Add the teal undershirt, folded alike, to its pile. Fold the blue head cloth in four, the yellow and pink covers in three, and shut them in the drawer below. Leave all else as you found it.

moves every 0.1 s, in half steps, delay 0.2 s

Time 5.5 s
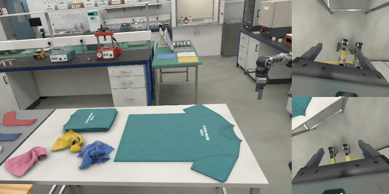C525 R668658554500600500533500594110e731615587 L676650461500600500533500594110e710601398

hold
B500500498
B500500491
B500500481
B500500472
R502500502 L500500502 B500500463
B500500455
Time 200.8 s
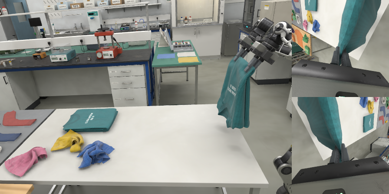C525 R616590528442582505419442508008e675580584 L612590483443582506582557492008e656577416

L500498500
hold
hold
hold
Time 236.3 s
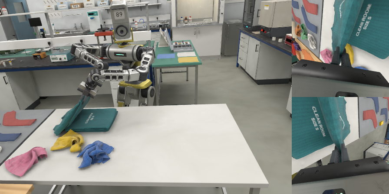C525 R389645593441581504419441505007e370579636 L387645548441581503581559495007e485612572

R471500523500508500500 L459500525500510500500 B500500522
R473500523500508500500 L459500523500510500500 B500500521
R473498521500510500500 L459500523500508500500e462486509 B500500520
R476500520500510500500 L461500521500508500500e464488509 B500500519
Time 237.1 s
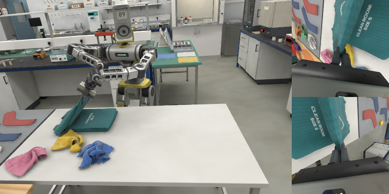C525 R389645594441580504420441505007e365578631 L386645548441580504580559495007e482610579

R483500515500506500500 L475500515500506500500 B500500511
R485500513 L477500514500506498500 B500500509
R488500510500504500500 L482498511 B500500507
R488500508500504500500 L484498509500504500500 B500500505
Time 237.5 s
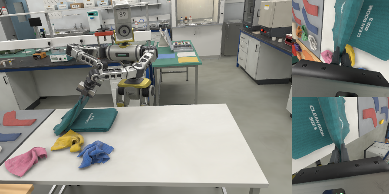C525 R388645595441581505419441506007e363577630 L384645549441581504580559494007e479610582

R490500508500504500500 L486500508
R493500507 L489500506500502500500
R495500505500502500500 L491500504500502500500
R495498503 L495500503
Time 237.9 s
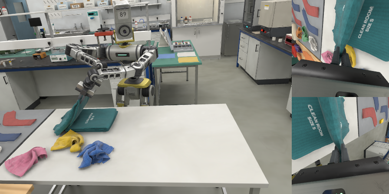C525 R387645596441581505420441507007e362577630 L382645550441581505580559493007e477609584

hold
R500500500
hold
hold
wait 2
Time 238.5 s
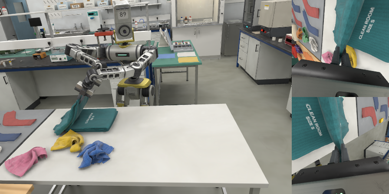C525 R386645596441581506420441508007e361577630 L381645551441580506580559493007e475609584

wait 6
R508506500 L506506499
R516512499500500502500e521496488 L516512499500500502500
R525520499e534490482 L527520497
R531524496500500502500e539496479 L531526496501500504500
R535528497499500504500 L533530498
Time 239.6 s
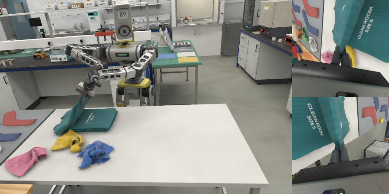C525 R388647596440580506420440507007e363577629 L384647551440580506580560493007e478610584

R535530497 L533530496499502504500
R535530497502502502500 L533528496499502504500
R535532499502502502500 L533530496
R533532498499500504500 L533530496502500502500
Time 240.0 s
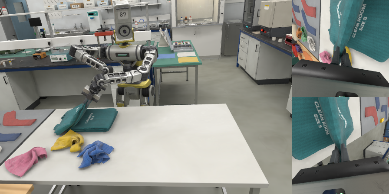C525 R395653595438578506422438508007e371579624 L391653550438578506578562492007e487616582

R533530496499500504500 L533530496501500504500
R533530496499500504500 L533532498
R531530498499500504500 L533532498499502504500
R531532498501500504500 L531532498499502506500
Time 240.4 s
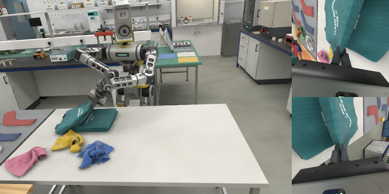C525 R403659595436576507424435508007e379584620 L398659549436576506576565493007e495621582

R531532496501500504500 L531532496501500506500
R531532496499500504500 L531532496501500504500
R531534498499500504500 L529532496501500504500
R531534498499500504500 L529534497501500504500
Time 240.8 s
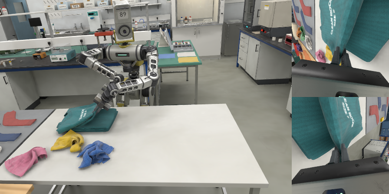C525 R409666594433574507426433507007e387591617 L405666548433574507573568493007e502627583

R529532497499500504500 L531534498499500504500
R529532497501500504500 L531532498499500504500
R529534497 L529534497501500504500
R527532497500500502500 L525532497e521510508
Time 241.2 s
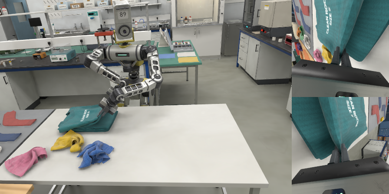C525 R416674593431572507429430507007e396597615 L411674548431572507571570493007e508632585

R523526498500500502500 L523526496500502502500
R518520500500500502500 L519520498500502502500
R513514498 L513514498500500502500
R506508499 L506506499
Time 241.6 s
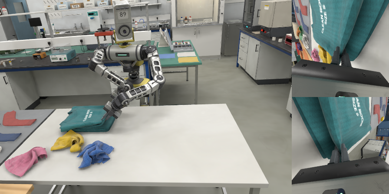C525 R421680593429570508430429507007e403604615 L416680547429570508569572493007e512634587

L502502500
hold
hold
hold
hold
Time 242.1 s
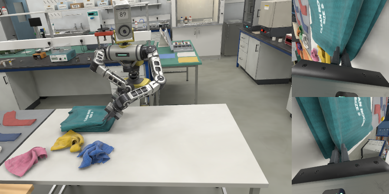C525 R422681593429570507430428507007e405606615 L418681547428569507569572493007e514636587

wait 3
R504500499 L504500501
R506500499 L506500499500500498500
R508500500 L508500500
R508500500498500498500 L508500500498500498500
hold
hold
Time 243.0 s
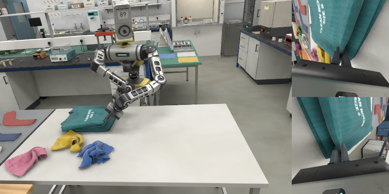C525 R423681593429570507430428507007e406606615 L419681547429570507570571493007e514635587

hold
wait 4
R500500500500500500529 L500500500500500500528
hold
hold
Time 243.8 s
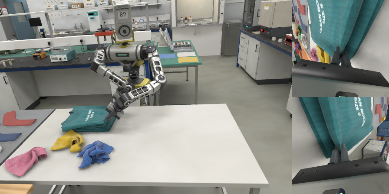C525 R424681593429571507430429507007e406606615 L419681547429570507570571493007e515635587

hold
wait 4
R502500500 L502498498500500498500
R513498498499500494500 L513498498500500492500
R527494497499500485500 L525496497499500485500
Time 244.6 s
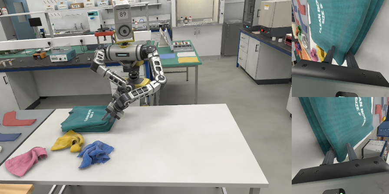C525 R424681593429571507430429507036e406606615 L419681547429571507570571493035e515635587

R540490495499500475500 L540492495499500475500
R547488497498500469500 L548486493498502469500
R550486495497500465500 L548484495497502465500
R546484495497500465500 L544482496497500465503
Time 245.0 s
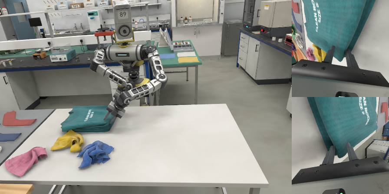C525 R429680592437577506423437508036e405605615 L424680547437578506577563493035e517632586

R535480497496500467500 L538478495498494467500
R521474498498500469506 L532474494500488469505
R508466500497500473500 L524468494501482472500
R498458500496500477504 L517460495501478476504
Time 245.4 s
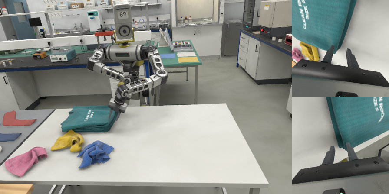C525 R439676591461592504408461509036e396601615 L435676545461592504592539494042e517622582

R494454501498500477500 L517454495501474476500e484458487
R489450502498500477504e445472512 L518450493503474476504
R487450502498500477500 L516448493502474478500
R484448501498500479503 L516448493502474480500
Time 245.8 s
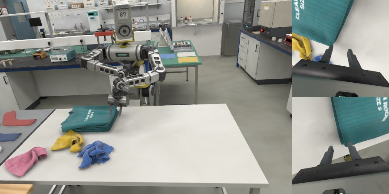C525 R439667591479598502403479510050e384596617 L439667544479598499597521510050e513614579

R479450502497500485500 L516450493503470484500
R475450501493500493503 L512450492503468493500
R469450500493500497500 L512450490503468496500
R463450501492500498500 L514450489503468496500
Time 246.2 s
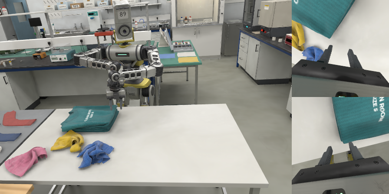C525 R435655592492600499401492510056e373591621 L442656543492600498595508531050e510607578

R457450502492500498500 L512448488503468496500
R453450503492498498505 L512448488502468498500
R446448504492498498500e452470538 L512448488502468498500
R442448505492500498503e449470543 L513448486503466496500
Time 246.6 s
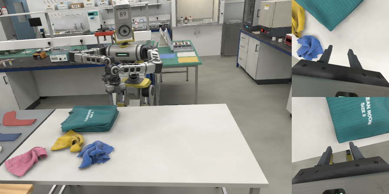C525 R428646592493600494401494510056e366587625 L445646540495600499586505551050e509603577

R438448504493500497500 L511448486503466496500
R432448503493500497503 L511448484501468496500
R428446504492500498500 L512448482500468498500
R426446506492500498500 L511446484502468498500
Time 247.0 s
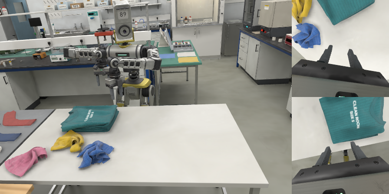C525 R415635593495599487401497510064e355581634 L447635538497600499571503571050e507598577

R429452507494500499500 L511450486502472498500
R436460504494500499503 L509458485501476496500
R453468503 L507470487500480498500
R465478503498500500500 L505480493500486498500
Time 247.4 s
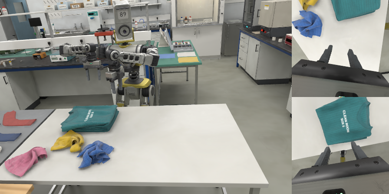C525 R400623594497598482400499510067e344580646 L450623534498600500553501585050e504591578

R482488500 L503488496
L502496498500498500500
hold
hold
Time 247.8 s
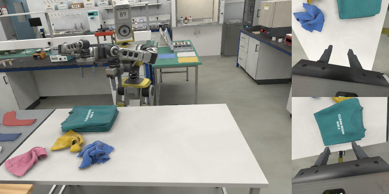C525 R392618594498598480400500509070e340579652 L451618532500600500543500590050e501588578

hold
hold
B496500500
B486500500
B477500500
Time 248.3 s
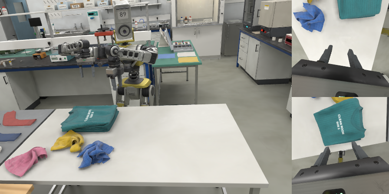C525 R392618594498598480400500509070e340579652 L451618532499600500543500590050e501588579

B478500500
L500498502 B489500501
B498500506
B502500515
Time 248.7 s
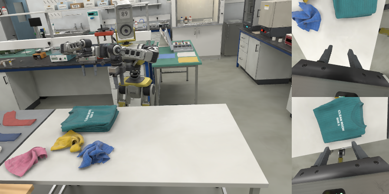C525 R395618602498598479400500509070e342579659 L454618540499600500543500590050e504588585

B501500525
R504498503 L504498503 B500500535
B500500544
R502500498 B500500553
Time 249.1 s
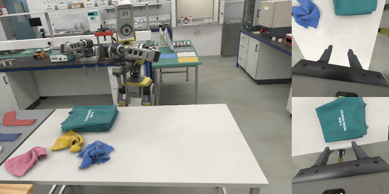C525 R398618599499598480400500505070e344579654 L460618539500600500539500592050e508588588

L502500500 B500500560
B500500567
L502500500 B500500572
B500500576
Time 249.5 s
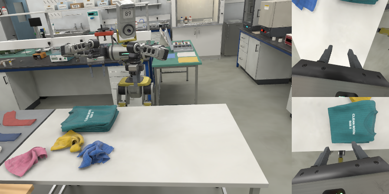C525 R413618591502598480400500490070e351579637 L483618541499600500525500597050e523588596

B500500579
R502500500 B500500581
B500500581
B500500580
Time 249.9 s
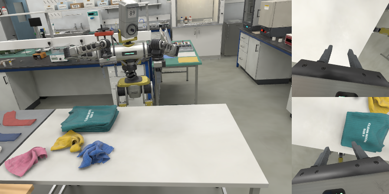C525 R437618583506598481405500468070e366579614 L516618550499600500503500600050e543588613

B500500578
B500500575
B500500570
R498500500 B500500563
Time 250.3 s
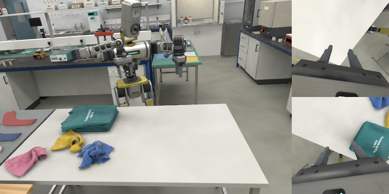C525 R463618580511598483416500446070e387579593 L548618567499600500479500598050e559588635

B500500556
B500500549
B500500540
L498500500 B500500530
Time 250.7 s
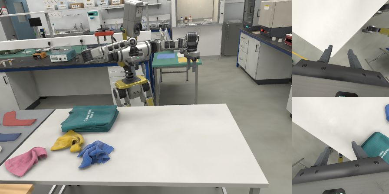C525 R486618583514598485429500430070e411579579 L572618589499600500458500591050e569588658

R498500500 B500500520
L498500498 B500500511
R498500498 L498500498
hold
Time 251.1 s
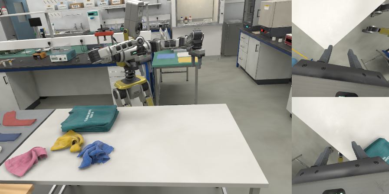C525 R495618586515598486435500424070e418579576 L580618598499600500451500587050e571588666

R498500500
hold
hold
hold
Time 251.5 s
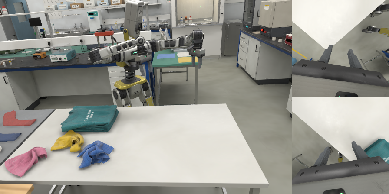C525 R495618585515598486435500424070e418579576 L579618598499600500451500587050e571588666

R500506500 L500506500
R500518500e500518500 L500518500e500518500
R500534500e500536500 L500534500e500534500
R500548500e500546500 L500548500e500546500
R500554500e500548500 L500554500e502550500
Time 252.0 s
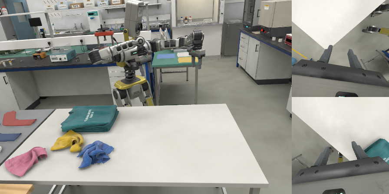C525 R495620585515598486435500424070e418581576 L579620598500600500451500587050e571590666

R500552500e500548500 L500552500e502550500
R500546500e500546500 L500544500e500544500
R500542500e500544500 L500540500e500542500
R500534500e500540500 L500534500e498538498
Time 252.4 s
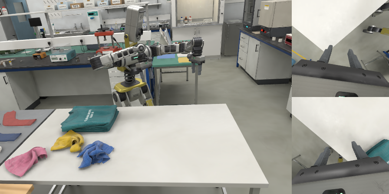C525 R495632585515598486435500424070e418594576 L580632598499600500451500587050e571602666

R500520500e502528502 L500522500e496526497
hold
hold
hold
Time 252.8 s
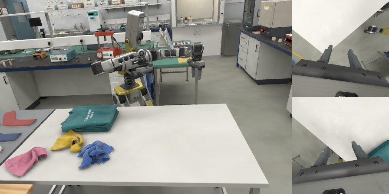C525 R495638585515598487435500424070e418599576 L580638598499600500451500587050e571608666

hold
hold
R481506494502498502500
R460512486501494504500
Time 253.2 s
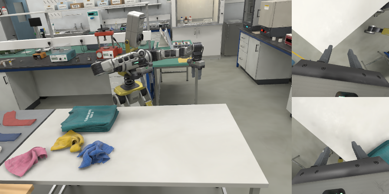C525 R495638585515598487435500424070e418599576 L579638598499600500451500587050e571608666

R435518477503490505500
R418522470505488507497
R410524468504486509500
R412524469504486509500
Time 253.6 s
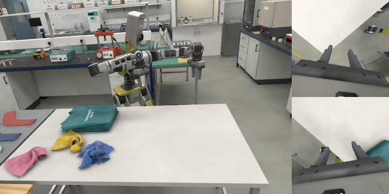C525 R487640583514598488438499421070e410602576 L580638598499600500451500587050e571608666

R414522469504486509500e424520524
R415522467504486509500e432516527
R417520468504488509500
R417520466504488509496
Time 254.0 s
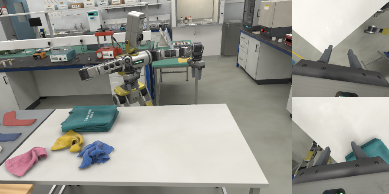C525 R466646575508599493448499415067e389609581 L579638598499600500451500587050e571608666

R419520466504486509500
R419520466504486509500
R421518466504486509500
R421518466504486509500
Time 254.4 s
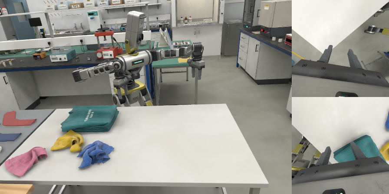C525 R448650568502600498457499410063e378613588 L580638598499600500451500587050e571608666

R423516467504486509500
R423516467504486509497
R425514465504486509500
R425514465502484511497
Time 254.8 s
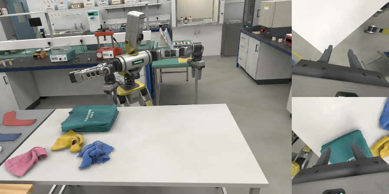C525 R433654561497600501465500406063e372616593 L580638598499600500451500587050e571608666

R427512465500478512500
R430512464499472514500
R430510462497468516500
R432510462497468516497
